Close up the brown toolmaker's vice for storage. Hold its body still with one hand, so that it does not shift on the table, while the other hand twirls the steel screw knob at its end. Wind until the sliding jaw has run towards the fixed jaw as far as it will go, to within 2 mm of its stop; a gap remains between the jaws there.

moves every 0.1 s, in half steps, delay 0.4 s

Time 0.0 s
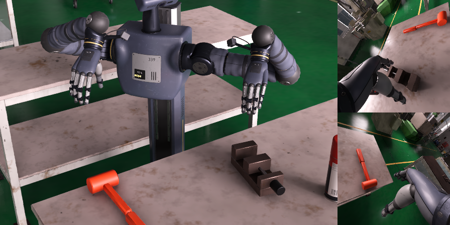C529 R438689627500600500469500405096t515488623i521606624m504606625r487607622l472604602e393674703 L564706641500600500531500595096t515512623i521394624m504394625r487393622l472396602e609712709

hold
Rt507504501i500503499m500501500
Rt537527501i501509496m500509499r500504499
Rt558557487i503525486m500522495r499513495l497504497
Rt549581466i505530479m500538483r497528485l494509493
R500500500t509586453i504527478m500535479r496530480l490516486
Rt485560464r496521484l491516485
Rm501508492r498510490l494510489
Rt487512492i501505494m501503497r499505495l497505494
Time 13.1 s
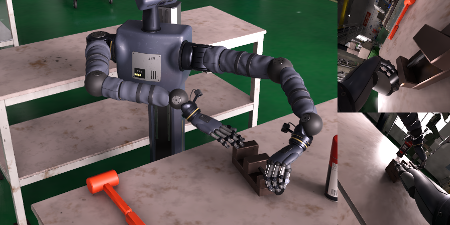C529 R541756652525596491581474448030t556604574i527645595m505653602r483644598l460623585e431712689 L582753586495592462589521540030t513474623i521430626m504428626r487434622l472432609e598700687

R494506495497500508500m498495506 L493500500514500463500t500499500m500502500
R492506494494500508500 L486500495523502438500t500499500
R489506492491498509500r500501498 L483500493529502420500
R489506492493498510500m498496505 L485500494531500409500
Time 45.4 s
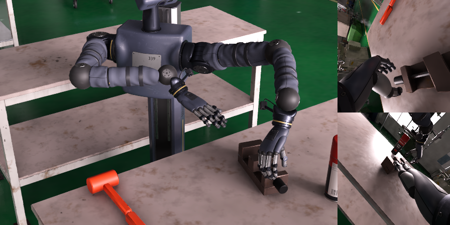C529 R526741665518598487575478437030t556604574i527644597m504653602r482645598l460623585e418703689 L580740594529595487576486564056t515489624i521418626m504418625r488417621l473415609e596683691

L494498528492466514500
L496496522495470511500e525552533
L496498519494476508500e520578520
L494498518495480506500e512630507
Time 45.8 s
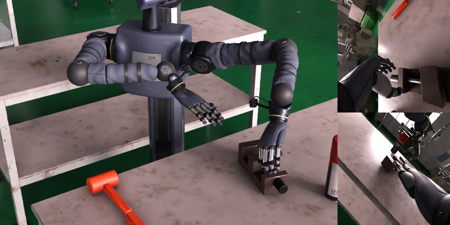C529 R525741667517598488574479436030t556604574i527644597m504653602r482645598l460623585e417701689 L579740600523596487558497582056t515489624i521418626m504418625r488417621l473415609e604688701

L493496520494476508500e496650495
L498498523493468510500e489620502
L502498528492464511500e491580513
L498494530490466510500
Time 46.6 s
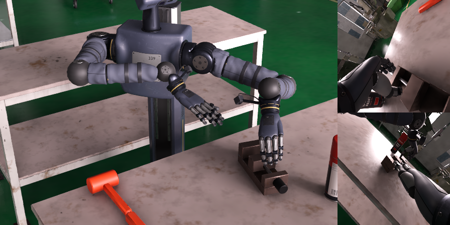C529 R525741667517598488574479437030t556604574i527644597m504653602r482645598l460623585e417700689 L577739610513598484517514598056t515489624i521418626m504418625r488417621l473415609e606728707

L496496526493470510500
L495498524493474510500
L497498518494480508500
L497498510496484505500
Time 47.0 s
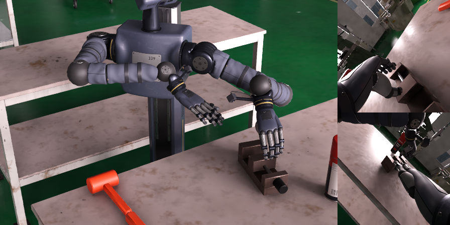C529 R525741667517598488574479437030t556604574i527644597m504653602r482645598l460623585e417700689 L576738616509598480490521597056t515489624i521418626m504418625r488417621l473415609e604736710

L498500506
hold
hold
L499524502t500499500r500501500l500501500
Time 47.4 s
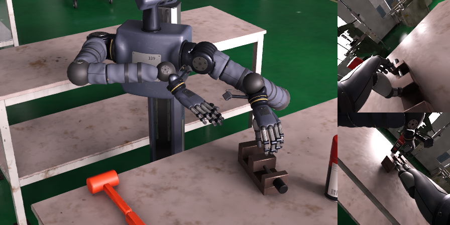C529 R525741667517598488574479437030t556604574i527644597m504653602r482645598l460623585e417700689 L575738620507597477473524593056t515489624i521418626m504418625r488417621l473415609e603740711

L499548502500498500500t500495500i500504500m500504500r500504500l500506500
L499560502t500488500i500512500m500512500r500512500l500513500
L499554502t500488500i500512500m500512500r500512500
L499534502t501495499i500503499m500501499r500506500l500504500
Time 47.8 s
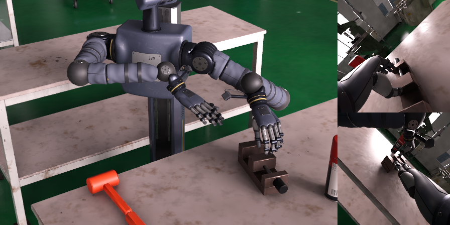C529 R525741667517598488574479437030t556604574i527644597m504653602r482645598l460623585e417700689 L575739620507597477472524593055t515488624i521418626m504418625r488417621l473415609e602741711

Lt502482496i499507498m500502499l500501500
Lt503467489i499516495m500507497r500504499
Lt504460485i499522494m501512497r500506499l500503500
L498504499r501507499
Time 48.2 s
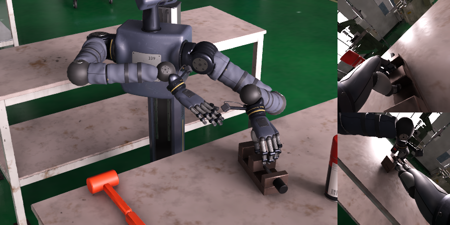C529 R525741667517598487574479437030t556604574i527644597m504653602r482645598l460623585e417700689 L575749620507597477471525593038t515480624i521427626m504427626r487426622l473427609e600748715

L497504498t505460484i500524493m501513496l500504500
L494504495500496500500t505462485i500523494e504490495
L489504495500492500500t504464487i500521495m500511497e506488492
L480504493499488502500t504467488i499519495m500510497
L474504491500486503500t505470491i499516496m500509498r500506499
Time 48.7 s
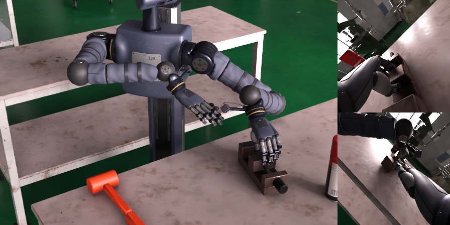C529 R525741667517598487574479437030t556604574i527644597m504653602r482645598l460623585e417700689 L575750621507597477471524593035t515477624i521427625m504427625r487426622l472427609e600748715

L471504492499488502500t506474493i499514497m500508498
L473504493500490500500t508476494i500512497r500506498l501502500
L478504493500492500500t509478495i500510498m501507498
L484504495499492502500t510479495i500509498m501506498r501506499l501502500
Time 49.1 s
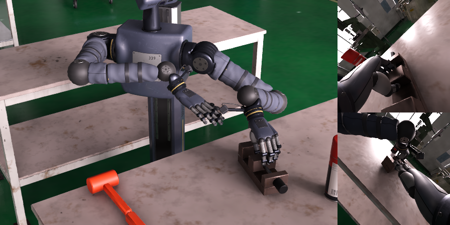C529 R525741667517598487574479437030t556604574i527644597m504653602r482645598l460623585e417701689 L574750620509597478465524590035t511478624i521428625m504427625r488425622l472428609e601744712

Li500508498r501505499l500502500
Lt511476494i500510498m500507498l500502500
Lt512473493i500512497m500508498
Lt512471492i499513497m500509498r500506499
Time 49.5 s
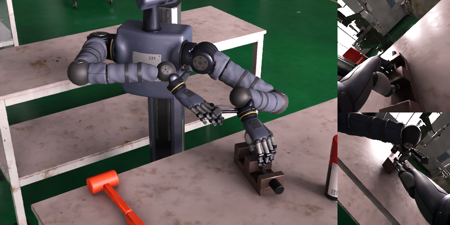C529 R525741667517598487574479436030t556604574i527644597m504653602r482645598l460623585e417701689 L570750619511597479459524588036t510479624i521429625m504427625r487424622l472427609e601742708

Lt509477495i499510498m500507499r500505499
L498502499t503492499i500503499m500502499r500502500l500501500
L500500500500500500500t500501500i500499500m500499500r500499500l500499500
L502498501t500502500i500498500m500498500r500498500l500497500
L503492500t500503500i500497500m500497500r500496500l500496500
L503474500t500504500i500496500m500496500r500496500l500495500
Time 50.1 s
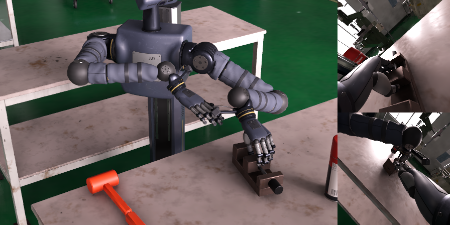C529 R525741667517598487574479436030t556604574i527644597m504653602r482645598l460623585e417701689 L570750619511597478458524588036t511479624i521429625m504426626r488424622l473427609e600742708

L503454502t503509500i500491500m500493500r500493500l500491500
L502438511t504507500i500493500m500495500r500497500
L501430523t504504500
L503434544
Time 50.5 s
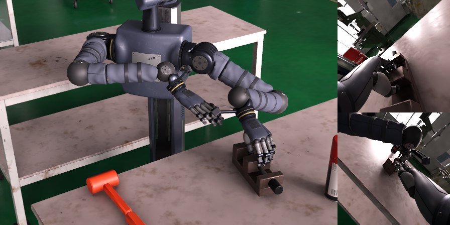C529 R525741667517598488574479437030t556604574i527644597m504653602r482645598l460623585e417701689 L570748619511597479458524588042t510482624i521426625m504424626r488420622l473424609e601741707

L505444561
L506456564
L503464557e508492513
L503472544e514480515
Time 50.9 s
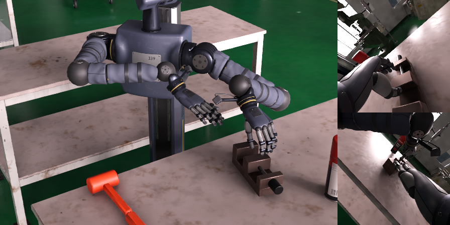C529 R525741667517598488574479437030t556604574i527644597m504653602r482645598l460623585e417700689 L570735622511597478458524587056t514489624i521418625m504418626r488416622l473416609e602736705

L502480531e514478515
L501490516
hold
hold
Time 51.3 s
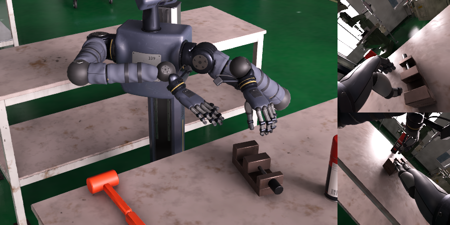C529 R525741667517598488574479437030t556604574i527644597m504653602r482645598l460623585e417701689 L572726635511597478458524587056t515489624i521418625m504418626r488417622l473416609e604736708

hold
hold
hold
hold
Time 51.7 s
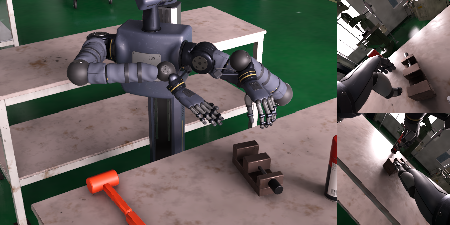C529 R525741667517598488574479437030t556604574i527644597m504653602r482645598l460623585e417700689 L572724638511597478458524588056t515489624i521418625m504418626r488417622l473416609e604734709

L497498500
hold
hold
L500500500
hold
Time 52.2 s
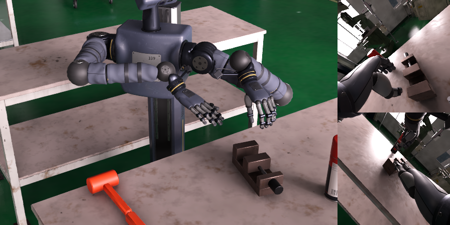C529 R525741667517598488574479437030t556604574i527644597m504653602r482645598l460623585e417700689 L572724638511597478458524588056t515489624i521418625m504418626r488417622l473416609e605734709

hold
hold
hold
hold
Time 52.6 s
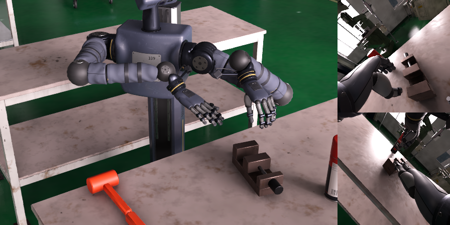C529 R525741667517598488574479437030t556604574i527644597m504653602r482645598l460623585e417700689 L572724638511597478458524588056t515489624i521418625m504418626r488417622l473416609e605734709

hold
hold
hold
hold
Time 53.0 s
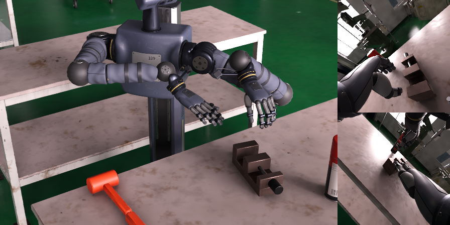C529 R525741667517598488574479437030t556604574i527644597m504653602r482645598l460623585e417700689 L572724638511597478458524588056t515489624i521418625m504418626r488417622l473416609e605734709

done
